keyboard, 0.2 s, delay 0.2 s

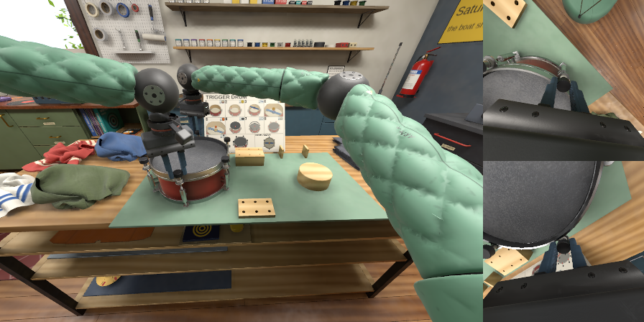R -189 270 663, 0 100 0, -94 0 33, 24. L -178 270 367, 0 100 0, -85 0 -53, 24. Base. Head 1 32. Camera 423, 0 54 84, 100 0 0

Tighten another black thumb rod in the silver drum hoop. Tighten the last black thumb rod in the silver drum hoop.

R> d1 e22 x24 L> e21 x24
